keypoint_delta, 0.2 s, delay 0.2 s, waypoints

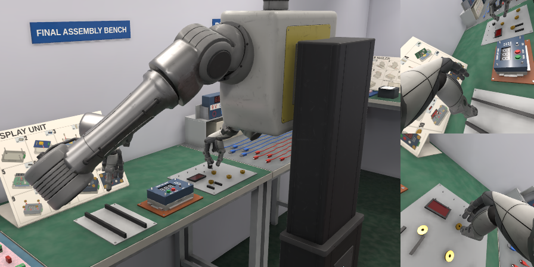R 54 561 1508, 0 100 0, -74 0 67, 19, tips 16 34 133, 25 69 135, 7 69 135, -11 44 71. L -274 509 1204, 0 100 0, -3 0 -100, 84, tips 11 -1 133, 26 -101 135, 7 -101 135, -11 -43 71. Base. Camera 1418, 0 28 96, 100 0 0

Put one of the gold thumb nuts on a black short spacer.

R499500499503500496496500503t499497501i500502501m500502501r500500500 L500500499499500496499500505t500501500i500500500m500500500r500500500 B500500500
